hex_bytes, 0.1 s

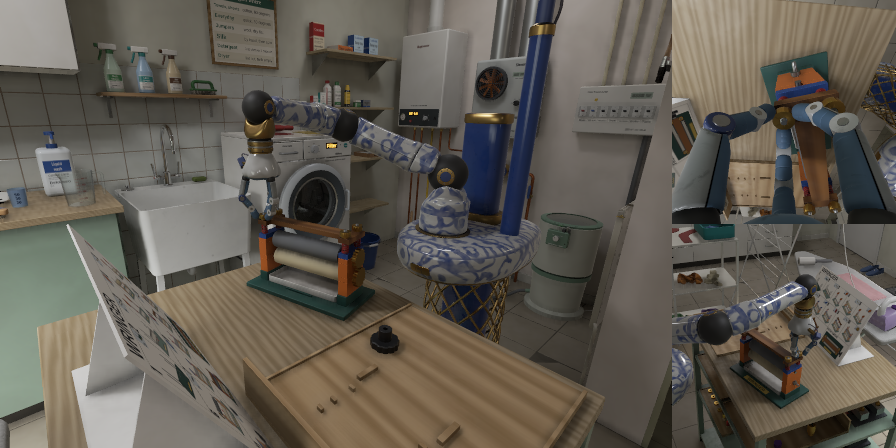R -179 248 866, 0 100 1, 97 0 24, 21, tips 0 -19 147, 16 9 147, -16 9 147. Base. Camera 444, 0 30 95, 100 -1 0

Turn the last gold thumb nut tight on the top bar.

8008008007FD804AD4F608008567E27AB7D07D683F7DC7D1800800800
